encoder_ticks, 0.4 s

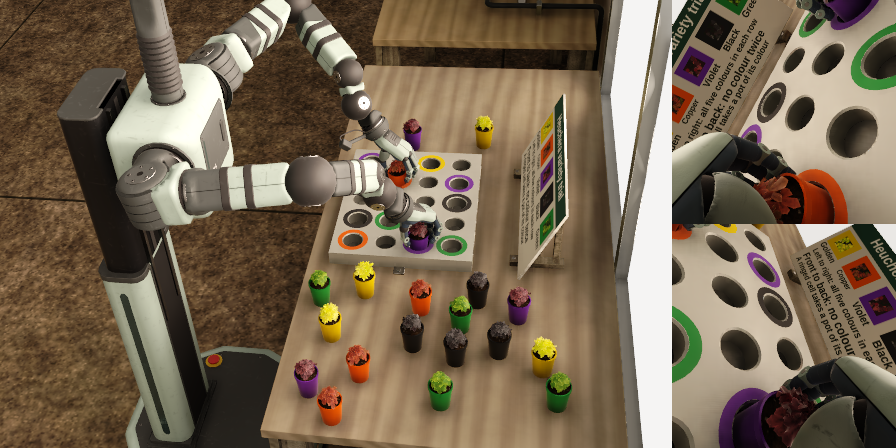R joints 101 1 54 87 30 16 -42, 522 78 51, 0 0 -100, 80 60 0, 41, tips 13 11 105, 18 66 105, 3 64 105, -10 59 102. L joints 111 70 43 121 30 27 -70, 450 294 53, 0 6 -100, -97 25 1, 41, tips 13 -10 105, 18 -64 105, 3 -64 105, -10 -59 102. Torso joints 743. Base. Camera 692 -1399 1370, -18 74 -65, 98 17 -8
3193,2063,2657,3035,2389,2227,1570,41,13,11,105,18,66,105,3,64,105,-10,59,102,3307,2848,2537,3428,2391,2360,1252,41,13,-10,105,18,-64,105,3,-64,105,-10,-59,102,743,0,0,2048

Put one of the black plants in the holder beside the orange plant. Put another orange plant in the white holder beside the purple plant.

3201,2065,2660,3040,2393,2224,1574,59,13,2,105,18,76,105,3,76,105,-10,72,102,3318,2851,2539,3435,2404,2359,1259,59,13,-1,105,18,-75,105,3,-75,105,-10,-72,102,743,0,0,2048
